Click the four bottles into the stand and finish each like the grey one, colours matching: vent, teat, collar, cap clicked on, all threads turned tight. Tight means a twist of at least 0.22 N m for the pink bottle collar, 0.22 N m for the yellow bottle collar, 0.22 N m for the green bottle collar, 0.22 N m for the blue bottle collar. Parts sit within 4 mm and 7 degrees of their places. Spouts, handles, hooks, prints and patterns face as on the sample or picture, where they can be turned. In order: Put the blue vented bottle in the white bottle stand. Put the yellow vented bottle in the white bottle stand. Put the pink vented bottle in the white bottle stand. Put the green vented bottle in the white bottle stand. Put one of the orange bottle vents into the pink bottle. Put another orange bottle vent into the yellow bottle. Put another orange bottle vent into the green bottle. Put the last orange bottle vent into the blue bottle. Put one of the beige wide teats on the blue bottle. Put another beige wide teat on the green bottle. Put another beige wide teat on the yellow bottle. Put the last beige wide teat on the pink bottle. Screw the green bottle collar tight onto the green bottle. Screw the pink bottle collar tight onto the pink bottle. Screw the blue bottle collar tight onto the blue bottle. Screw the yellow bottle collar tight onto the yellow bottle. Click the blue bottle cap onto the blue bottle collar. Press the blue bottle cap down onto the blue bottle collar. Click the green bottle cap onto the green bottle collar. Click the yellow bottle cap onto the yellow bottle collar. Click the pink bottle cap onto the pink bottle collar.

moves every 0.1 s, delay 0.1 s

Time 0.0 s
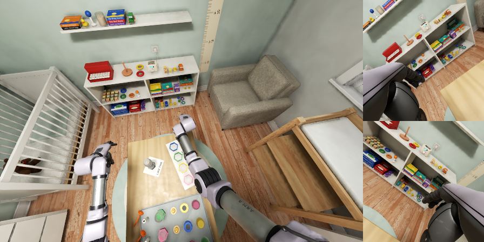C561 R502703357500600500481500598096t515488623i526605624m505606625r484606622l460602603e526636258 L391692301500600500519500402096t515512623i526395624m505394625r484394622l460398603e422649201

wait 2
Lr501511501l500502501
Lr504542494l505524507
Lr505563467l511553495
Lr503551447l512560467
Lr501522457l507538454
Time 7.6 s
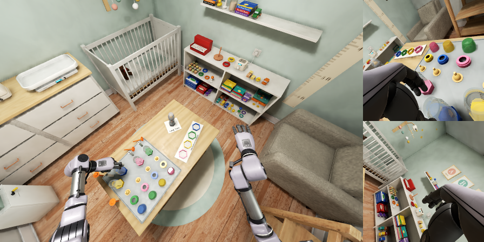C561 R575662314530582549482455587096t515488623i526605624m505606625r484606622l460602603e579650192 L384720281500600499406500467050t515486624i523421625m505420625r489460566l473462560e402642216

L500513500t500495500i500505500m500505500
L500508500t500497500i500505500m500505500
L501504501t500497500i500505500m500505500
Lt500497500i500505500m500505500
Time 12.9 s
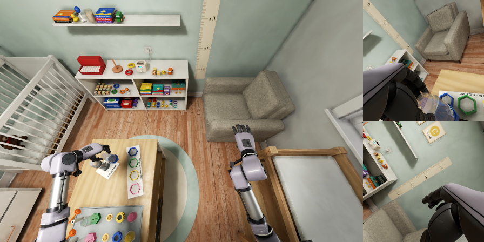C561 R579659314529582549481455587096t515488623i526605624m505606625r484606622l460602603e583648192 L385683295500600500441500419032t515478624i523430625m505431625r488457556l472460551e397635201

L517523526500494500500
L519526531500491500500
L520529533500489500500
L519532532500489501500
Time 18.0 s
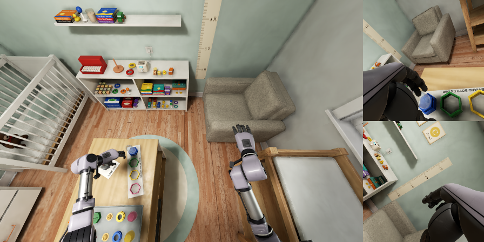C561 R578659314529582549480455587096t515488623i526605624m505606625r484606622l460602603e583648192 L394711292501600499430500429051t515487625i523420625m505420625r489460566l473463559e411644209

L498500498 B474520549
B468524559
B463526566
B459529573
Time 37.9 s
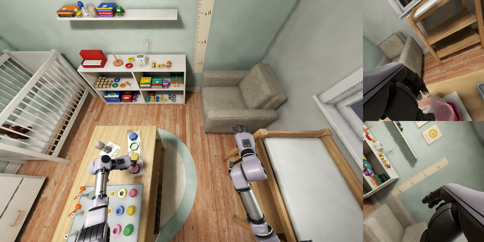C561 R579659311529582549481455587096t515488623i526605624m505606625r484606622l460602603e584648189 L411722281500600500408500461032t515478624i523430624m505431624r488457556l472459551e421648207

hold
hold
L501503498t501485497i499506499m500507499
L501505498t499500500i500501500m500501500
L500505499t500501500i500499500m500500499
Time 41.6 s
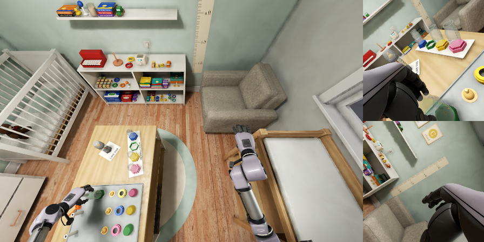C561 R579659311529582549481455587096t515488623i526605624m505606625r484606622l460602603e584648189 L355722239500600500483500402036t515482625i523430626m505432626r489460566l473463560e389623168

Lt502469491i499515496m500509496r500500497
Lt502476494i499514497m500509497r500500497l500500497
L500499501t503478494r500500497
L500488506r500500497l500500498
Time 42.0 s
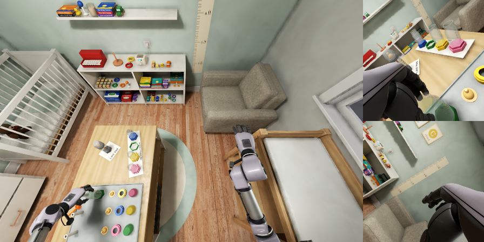C561 R579659311529582549481455587096t515488623i526605624m505606625r484606622l460602603e584648189 L355722239500600500483500401032t514478625i523430626m505431625r489460563l473463557e389623168

L499477514500499500500i499514496r500500497l500500498
L500474530500498500500
L503477545500497500500t503477494i499515496r500499497l500500498
L507482554500497500500t504473493i499515496m500511496l500499498
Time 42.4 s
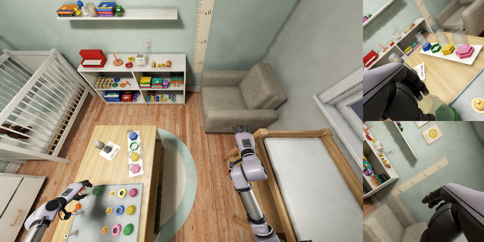C561 R579659311529582549481455587096t515488623i526605624m505606625r484606622l460602603e584648189 L355713248500600500485500401033t514479625i522431626m505432625r489460559l473463555e387620168

L509486553500497500500t504471491i499517495m500512495r500499498l500499498
L513488554500497500500t505469490r500499498l500499498
L516490553500497500500i499518495
L519492553500497500500r500499499l500499499
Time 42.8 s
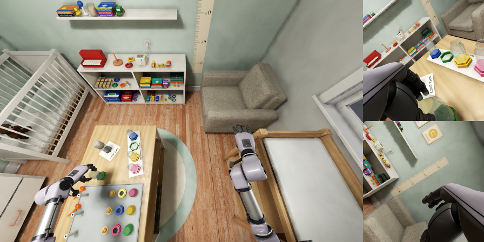C561 R579659311530582549481455587096t515488623i526605624m505606625r484606622l460602603e583648189 L360707274501600500490500401032t515478624i522430626m505432625r488458556l473461552e395633184

L521495550500497501500
L525496550501497501500
L528497549501496500500
L531498548500496500500
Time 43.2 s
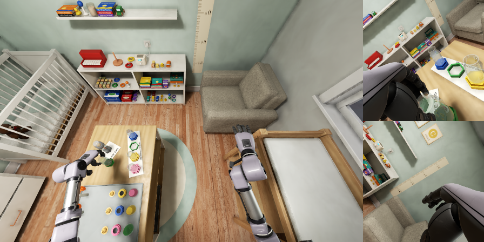C561 R579659311530582549481455587096t515488623i526605624m505606625r484606622l460602603e583648189 L369705292500600500494500400032t515478624i522430626m505432625r488458556l472461551e403640198

L533499547500497500500
L536502544500497501500
L537504541500497501500
L541508538500497500500
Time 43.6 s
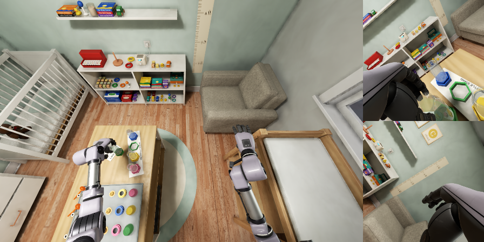C561 R579659311530582549481455587096t515488623i526605624m505606625r484606622l460602603e583648189 L385706314500600500499500400032t515478624i522430626m505432625r488458556l472461551e420644220

L540511535500497500500
L533516525500497501500
L522518515
L510512506
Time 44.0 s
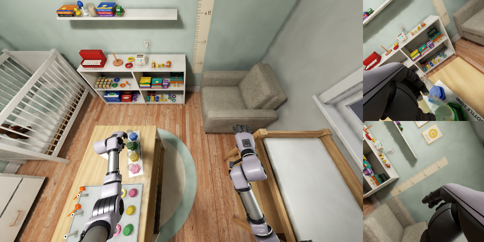C561 R579659311530582549481455587096t515488623i526605624m505606625r484606622l460602603e583648189 L399712325500600499503499400032t515478624i522430626m505432625r488458556l472461551e432643231

L503504502
hold
hold
L500501500501499499500
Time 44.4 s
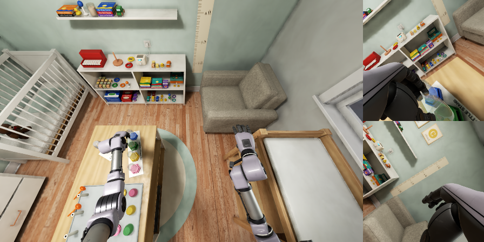C561 R579659311529582549481455587096t515488623i526605624m505606625r484606622l460602603e584648189 L400713326500600500503500400032t515478624i522430626m505432625r488458556l472461551e432642232

L499505500501499498500
L498511499501499497500
L498515500
L500517500501500499500
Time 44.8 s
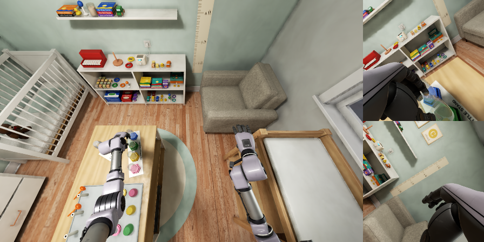C561 R579659311529582549481455587096t515488623i526605624m505606625r484606622l460602603e584648189 L400717326503600501505501400032t515478624i522430626m505432625r488458556l472461551e431641233

L502515498
L502511496
L502509495
L503512494
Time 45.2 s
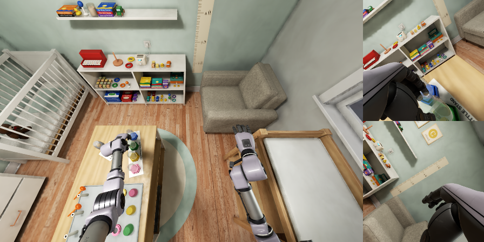C561 R579659311529582549481455587096t515488623i526605624m505606625r484606622l460602603e584648189 L400721326503600502505502400032t515478624i523430626m505432625r488458556l472461551e431641235

L504515493t503471491i498519494m500511496r500499500l500499499
L504516492
L505517490t502470491i499517495m500512496
L505518490
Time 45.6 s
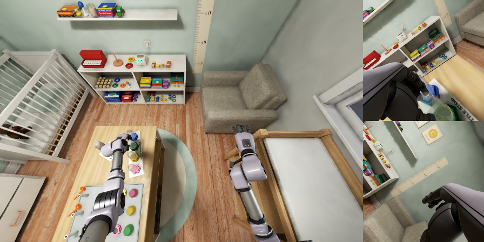C561 R579659311529582549481455587096t515488623i526605624m505606625r484606622l460602603e584648189 L400722326503600503505503400032t515479624i522431626m505432624r488457556l472460551e431641235

L506519489
hold
hold
L502505496499500500500t501484497i499509499m500506499
L502507495498500499500t501500500i500500501m500501500
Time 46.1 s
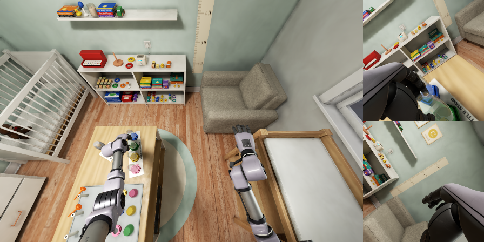C561 R579659311529582549481455587096t515488623i526605624m505606625r484606622l460602603e584648189 L400722326502600503505503400032t514479624i522431625m505433624r488457556l472460550e432641235

L501506497t500501500i500500499m500500499
L500501498i500500499
L499489494499498500500t500501500i500500499m500499500
L496478488499494500500i500499500
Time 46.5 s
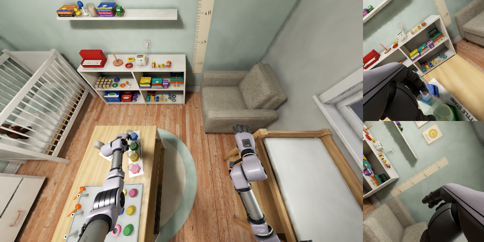C561 R579659311529582549481455587096t515488623i526605624m505606625r484606622l460602603e584648189 L400722326503600502505502400036t515481624i523429625m505431624r488457556l472460550e431640236

L489477473499488500500t500504500i500497500m500497500
L482483458500484500500t500506500i501494500m500493500r500502504l500501504
L478489450500481500500t500504500i501494500r500501505
L478491449500480500500r500501505l500501504
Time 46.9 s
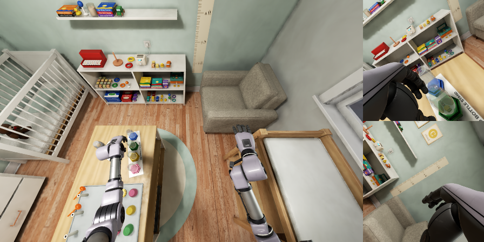C561 R579659311529582549481455587096t515488623i526605624m505606625r484606622l460602603e584648189 L394713313503600502523501403047t515485624i523422626m505424625r488458558l472460553e431649214

L477493449499480500500r500501505l500501504
L478495451499481500500r500501505l500501504
L478496450499481500500r500501504l500501504
L478497450500481500500
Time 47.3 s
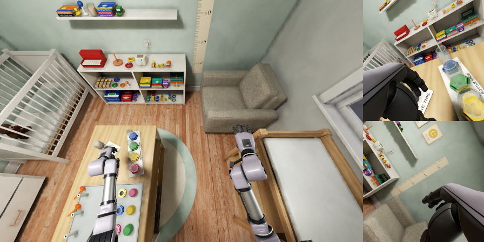C561 R579659311529582549481455587096t515488623i526605624m505606625r484606622l460602603e584648189 L385710292502600502550501414050t515486624i523421625m505421625r489459564l473462558e426651193

L478498451500481501500
L478499450499481501500
L478499450499481500500
L478499451500481499500
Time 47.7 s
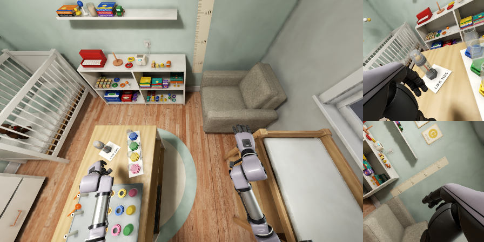C561 R579659311529582549481455587096t515488623i526605624m505606625r484606622l460602603e584648189 L376710270501600502572501431050t515486624i523421625m505421625r489460566l473462559e420647175

L478500451500481500500
L478501450499480500500
L478501451499481500500
L478500451499481500500
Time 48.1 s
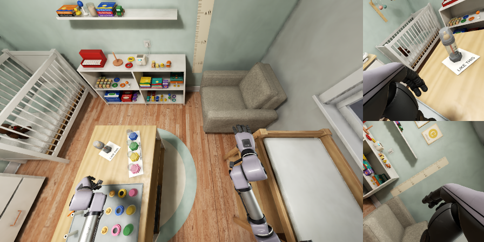C561 R579659311529582549481455587096t515488623i526605624m505606625r484606622l460602603e584648189 L367709252501600502587500451050t515486624i523421625m505421625r489460566l473462559e414641163

L478501450499481500500
L478502451500481500500
L478502450500480500500
L478502450499480499500
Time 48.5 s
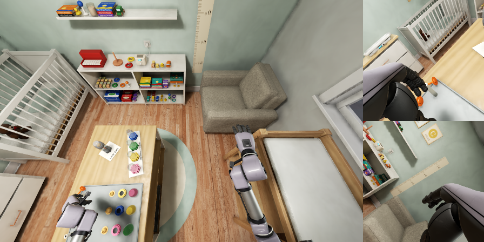C561 R579659311529582549481455587096t515488623i526605624m505606625r484606622l460602603e584648189 L358710231500600502597500477050t515486624i523421625m505421625r489460566l473462559e406630152

L478502451499481499500
L477503450500481500500
L478503451500481500500
L479504452499481500500
